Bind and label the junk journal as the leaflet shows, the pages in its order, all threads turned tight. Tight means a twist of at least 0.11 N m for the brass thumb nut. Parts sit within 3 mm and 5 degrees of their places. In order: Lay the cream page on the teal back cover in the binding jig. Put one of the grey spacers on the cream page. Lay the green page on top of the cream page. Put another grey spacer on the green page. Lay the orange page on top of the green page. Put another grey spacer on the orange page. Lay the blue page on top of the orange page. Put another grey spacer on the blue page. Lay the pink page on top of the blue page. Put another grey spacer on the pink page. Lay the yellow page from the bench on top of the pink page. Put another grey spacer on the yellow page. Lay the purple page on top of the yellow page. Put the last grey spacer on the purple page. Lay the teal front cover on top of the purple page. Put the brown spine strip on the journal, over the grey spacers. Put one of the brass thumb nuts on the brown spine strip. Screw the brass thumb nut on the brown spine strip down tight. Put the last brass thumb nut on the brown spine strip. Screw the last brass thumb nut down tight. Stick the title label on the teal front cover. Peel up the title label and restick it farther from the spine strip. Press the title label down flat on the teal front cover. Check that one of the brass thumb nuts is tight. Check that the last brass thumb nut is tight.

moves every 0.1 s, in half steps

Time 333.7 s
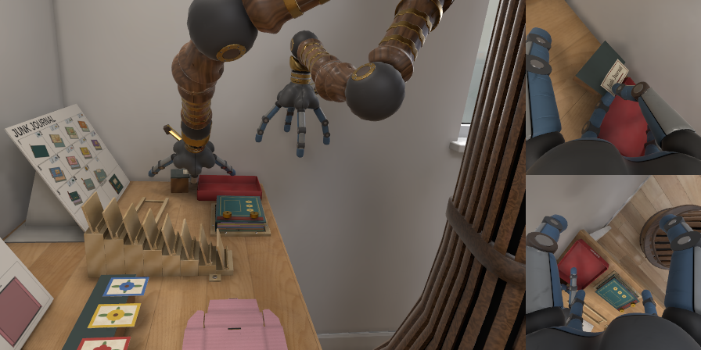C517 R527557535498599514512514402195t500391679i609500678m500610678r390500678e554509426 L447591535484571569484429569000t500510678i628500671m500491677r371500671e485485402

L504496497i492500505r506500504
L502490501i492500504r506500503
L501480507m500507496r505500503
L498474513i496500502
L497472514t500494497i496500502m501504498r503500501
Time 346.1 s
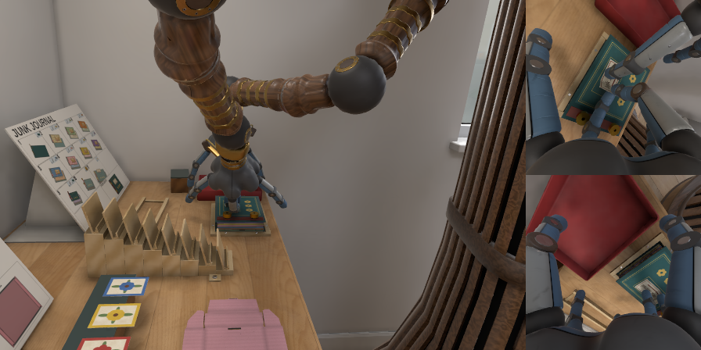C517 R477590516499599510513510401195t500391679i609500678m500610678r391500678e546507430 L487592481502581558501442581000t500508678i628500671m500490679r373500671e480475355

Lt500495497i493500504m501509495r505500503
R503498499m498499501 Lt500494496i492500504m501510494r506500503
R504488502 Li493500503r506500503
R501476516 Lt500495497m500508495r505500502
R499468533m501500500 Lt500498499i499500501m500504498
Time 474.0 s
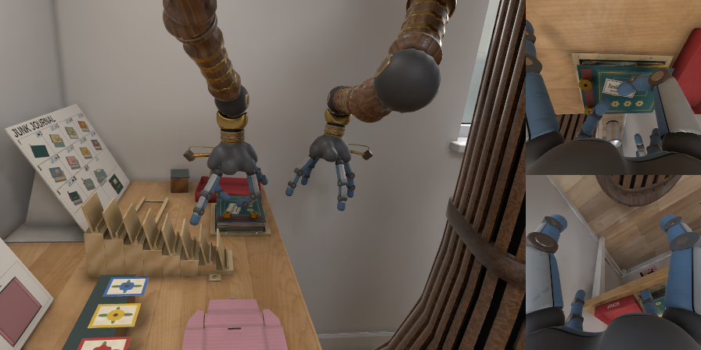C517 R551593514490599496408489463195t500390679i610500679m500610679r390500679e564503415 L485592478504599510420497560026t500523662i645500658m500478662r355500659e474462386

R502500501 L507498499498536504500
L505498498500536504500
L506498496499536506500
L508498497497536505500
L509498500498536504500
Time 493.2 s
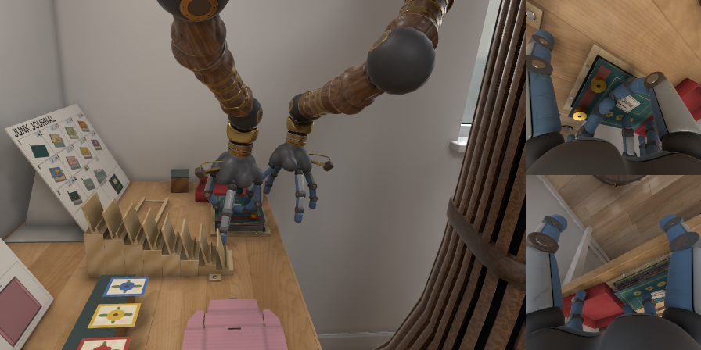C517 R519598502485599494409484463195t500390679i610500679m500610679r390500679e558495412 L484598475491598515401490508006t500515661i626500672m500490656r374500672e477474377

R506514501 L504502500499502493500t500499500i508500495r492500495
R506516501 L504502502499502493500i507500496r493500496
R506516501 L504502500498500495500m500499502
R506518501 L504502502499500497500t500498499i501500499m500500501r499500499
R506520501 Lm500501500r501500501
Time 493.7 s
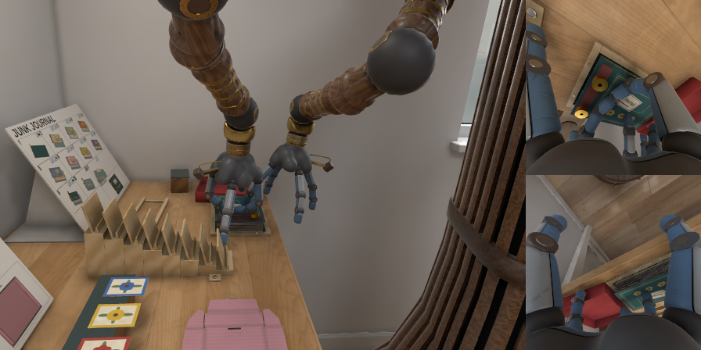C517 R519599502484599494409483463195t500390679i610500679m500610679r390500679e558495412 L485598475496599514401494509005t500514660i635500667m500489658r365500667e477473378

Lt500498499i499500501m500502500r502500501
R506520501 Lt500498499i498500501m500503500r502500501
Lt500497499i497500502m500503499r502500501
R506518501m499484505 Lt500497499m500503499r502500502
Lt500497499i497500502m500504499r503500502
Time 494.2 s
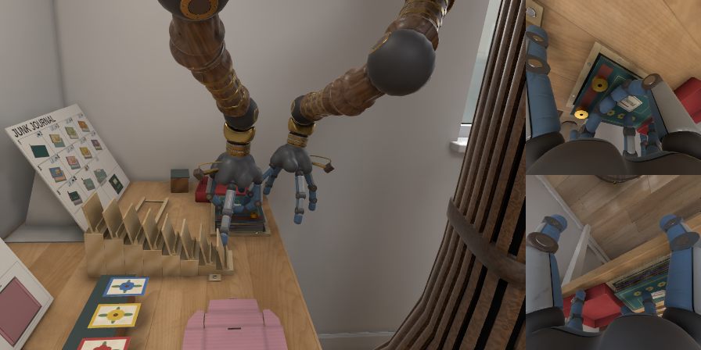C517 R519599502483598494409482463195t500390679i610500679m500611678r390500679e559496412 L485598475496599514401495509000t500510659i632500668m500492657r368500669e477473378

Lt500497499i496500502m500505498r504500502
Rm499483505 Lt500496498i496500502m500506497r502500501
Lt500495498i497500502m500507496r503500501
Lt500495497i498500502m500508495r503500502
Rm500483506 Lt500495496i497500502m500509494r504500502
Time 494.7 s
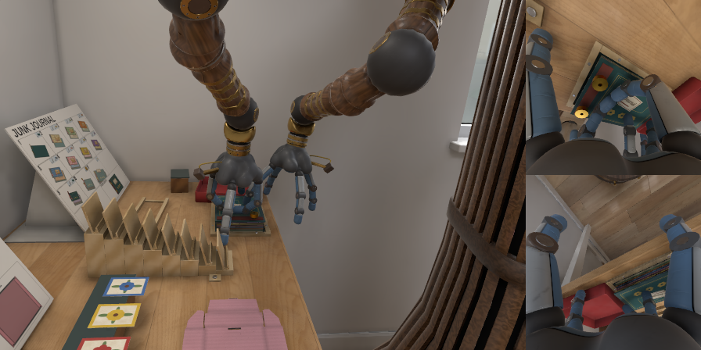C517 R519599502483598494409482463195t500390679i610500679m500611678r390500679e558496412 L485598475496599514401495509000t500509659i627500671m500493658r373500671e477473378

Lt500494496i496500502m500510493r503500502
Rm499482506 L499498502m500511493r503500502
L499496502t500493495i497500501m500512492r503500502
Rm499482507 L501494503t500492494i497500501m500513490r503500502
Rm499481507 L500492504i497500502m500514489r503500501
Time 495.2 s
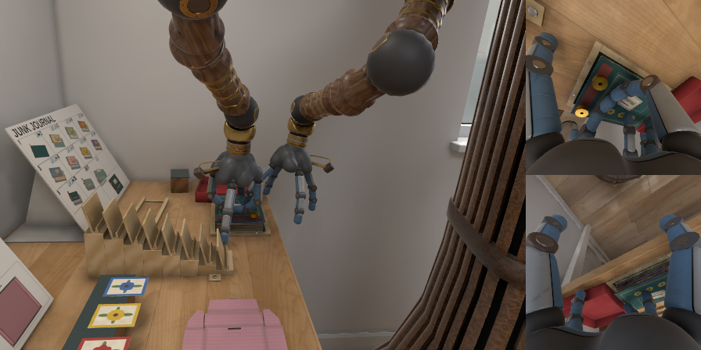C517 R519599502483598494409482463195t500390679i610500679m500611678r390500679e558496412 L486597475496599514401495509000t500508660i622500674m500493659r378500674e477473377

L499490506t500491493i497500502m500515488r503500501
Lt500490493m500516487r503500501
L500494504t500490492i497500501m500517486r503500501
Rm499481506 Lt500489491i497500501m499518485r503500501
Lr503500501
Lm499518484
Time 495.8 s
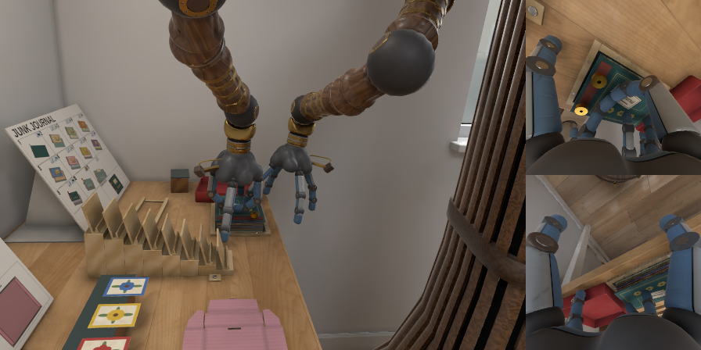C517 R519599502483598494409482463195t500390679i610500679m500610679r390500679e558496412 L486596475496599514401495509000t500508661i617500676m500493660r384500676e476472378

hold
L502494505
L501492507
L502492510
L502494510
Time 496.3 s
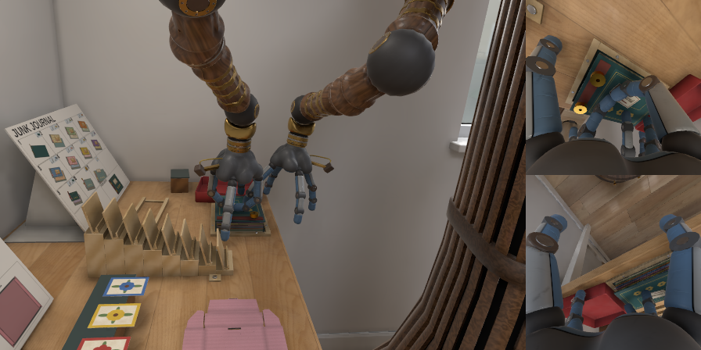C517 R519599502483598494409482463195t500390679i610500679m500610679r390500679e558496412 L486596476496599514401495510000t500508661i617500676m501493660r384500676e476472378

L502494510
L501494512
L501496512
L501496512
hold
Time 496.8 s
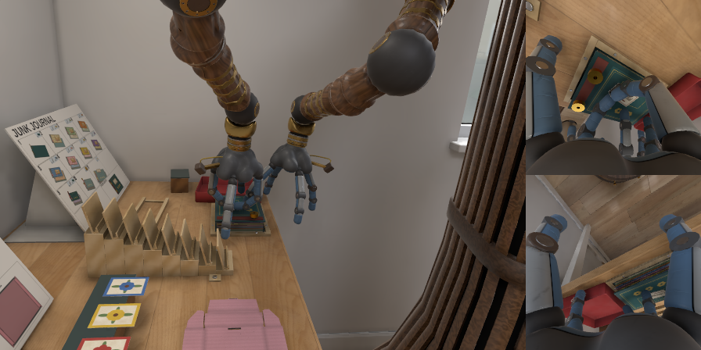C517 R519599502483598494409482463195t500390679i610500679m500610679r390500679e558496412 L486595477496599514401495509000t500508661i617500676m502493660r384500676e476472379

hold
Lt500490491i499500501m496519483
Rm500481505
L501498507
L502498510
L501498512500500500500
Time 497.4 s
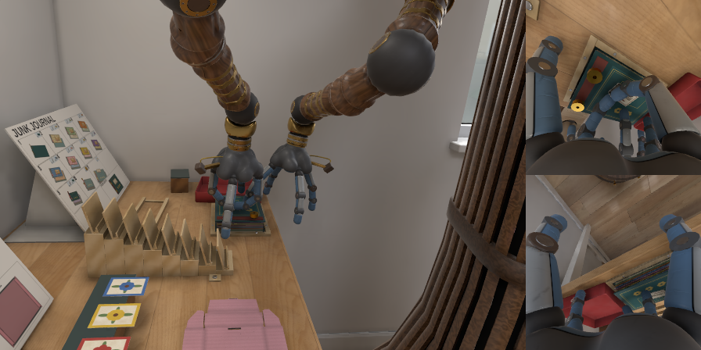C517 R519599502483598494409482463195t500390679i610500679m500610678r390500679e558496412 L486595477496599514401495509000t500508661i616500677m502493660r384500676e476472380

Rm500481506 L503500512497502501500
L502500514497504501500
L502500514499506502500
L503500512499506502500
L503502512498506504500t501490493
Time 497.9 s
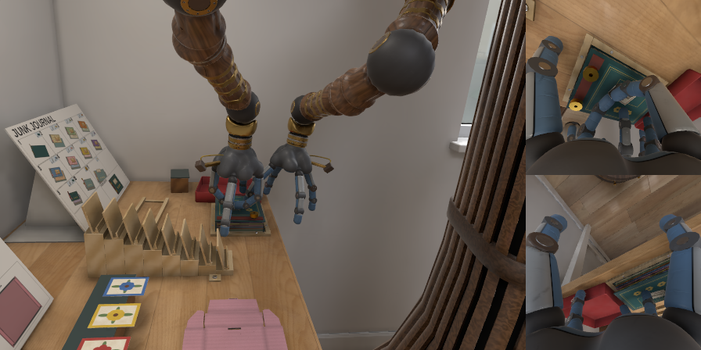C517 R519599502483598494409482463195t500390679i610500679m500610678r390500679e558496412 L486595479496599512401494513000t500508661i616500677m503493660r384500676e476471383

L503502512498506504500
Rm500481507
Lt501490492m494519482
hold
hold
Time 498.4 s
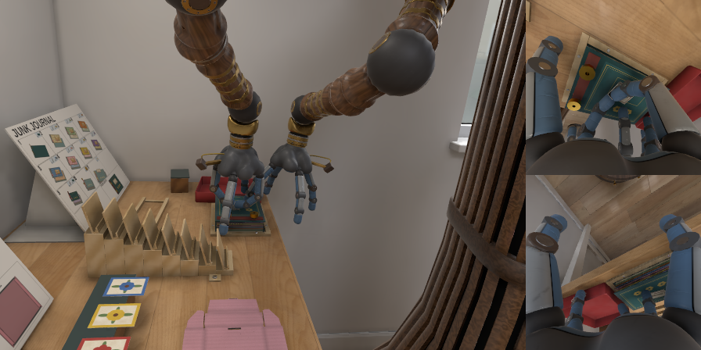C517 R519599502483598494409482463195t500390679i610500679m500610679r390500679e558496412 L486595480495599511402493516000t500508661i616500677m502493660r384500676e476471385

R506522501
R506526501 L501502507
R507528499e498506504 L502502510
R507530499m499480506 L502502510501498498500
R507532499 L501502512502498496500t501490492m493519482
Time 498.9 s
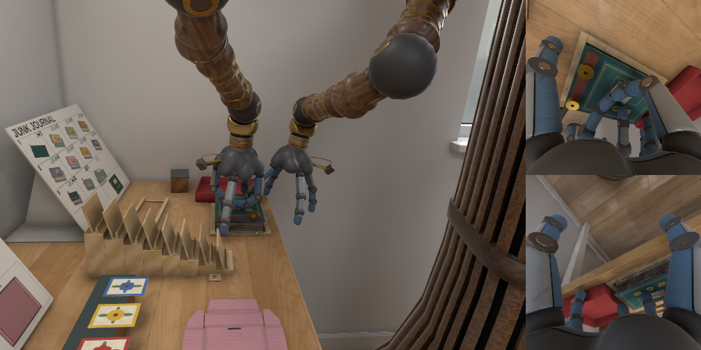C517 R519600502481598493409480463195t500390679i610500679m500611678r390500679e559497413 L486595481495599511401494515000t500508661i616500677m502493660r384500676e476472385

L501502512502498496500t501490492
R505530498 L501502512503498499500t502490492
Rm499478507 L501502512503498499500t501490492
L502502510t501490492
L502502510502498501500t501490492
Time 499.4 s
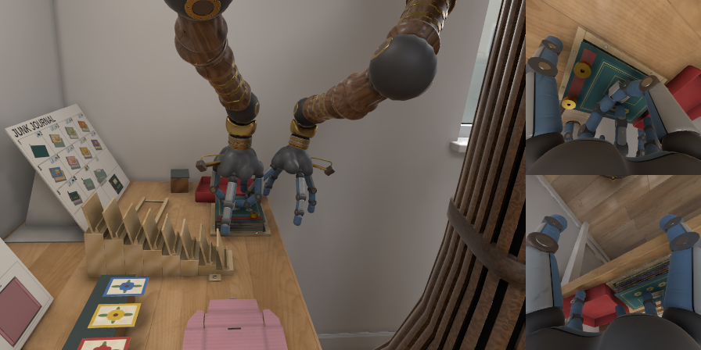C517 R519600503480598493410479463195t500390679i610500679m501611678r390500679e560498413 L486596482497599512401495514000t500508661i616500677m501493659r384500676e477473385

Rm498478507 Lt501490492
Rm498477507 Lt501490492
Lt501490492
Lt502490492
Rm498477507 L501500507t502490492
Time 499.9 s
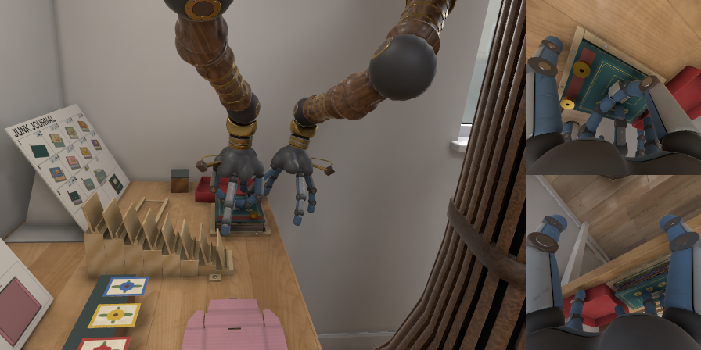C517 R519600502480598493410479463195t500390679i610500679m500611678r390500679e560498413 L486596482496599513401495513000t500508661i616500677m501494659r384500676e477473385

Lt502490492
Rm498476507 L502500510t502490492
Lt502490492
Lt501490492
Lt501490492
Rm498476507 Lt501490492
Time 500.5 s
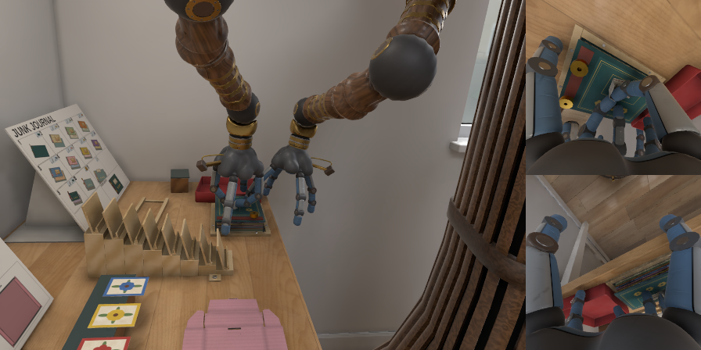C517 R519600502480598493410479462195t500390679i610500679m500611678r390500679e560498413 L486596483496599513401495513000t500508661i616500677m500494659r384500676e477473386

Lt501490492
Rm498475507 L502500505t501490492
L503500508t502490492
Rm498475508 Lt502490492
Lt502490492
Lt502490492
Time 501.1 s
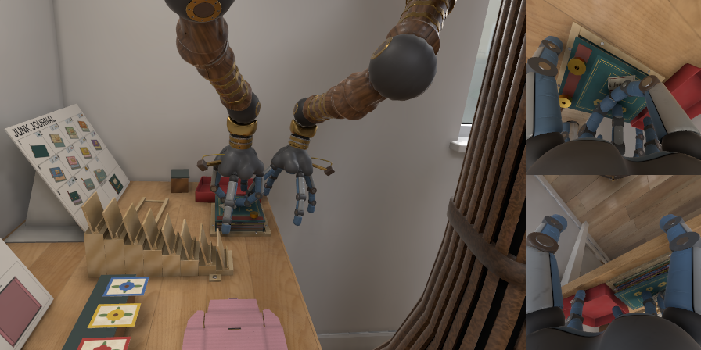C517 R519600503480598493410479462195t500390679i610500679m500611678r390500679e560498413 L486596484496599513401495513000t500508661i616500677m500494659r384500676e477473387

Lt502490492
Rm497474508 Lt502490492
Rm497473508 Lt502490492
L500502500t502490492
Lt502490492
Rm497473508 Lt502490492
Lt502490492
Rm497472508 Lt502490492
Lt502490492
R508524497 Lt502490492
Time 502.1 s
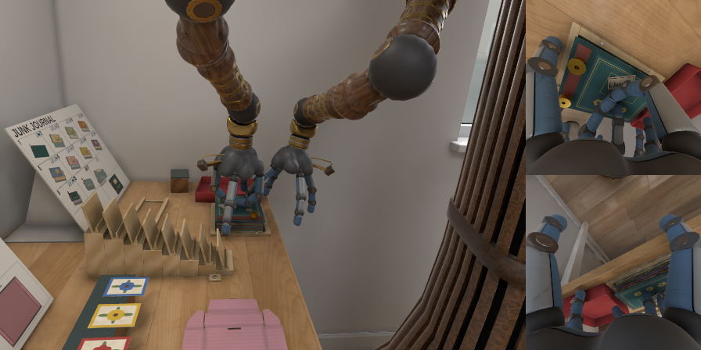C517 R519600502480598493410479462195t500390679i610500679m500611678r390500679e560498413 L486596484496599513401494513000t500508661i616500677m499494659r384500676e477473387

R508516497 Lt502490492
R507510499m497472508 Lt502490492
R507504499 L500502500t502490492
R508502502m498474507 L500500500t501490492
R510502503m499475506 L500494500t501490492
